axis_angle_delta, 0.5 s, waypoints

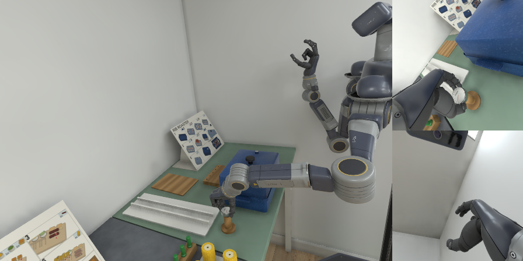R 336 -153 631, 66 14 74, -70 -26 67, 67, tips 15 6 124, 23 88 126, 6 88 125, -10 40 66, -22 39 60. L 523 436 89, 0 0 -100, -88 48 0, 37, tips 15 -19 124, 24 -70 125, 7 -71 125, -10 -40 59, -21 -40 53. Base. Camera 186 1110 694, 50 -80 -33, -86 -49 -13

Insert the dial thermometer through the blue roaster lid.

right position: 0.0 0.0 0.0; gripper: 6.7; thumb: 0.0 0.0 0.0; index: 0.0 -0.1 0.0; ring: 0.0 0.1 0.0; little: 0.0 0.0 0.0
left position: 0.0 0.0 2.6; gripper: 2.2; thumb: 0.1 -1.7 -0.4; index: -0.1 1.0 -0.2; middle: 0.0 0.9 -0.3; ring: 0.0 -0.1 -0.2; little: 0.0 -0.1 -0.2
base: 0.0 0.0 0.0
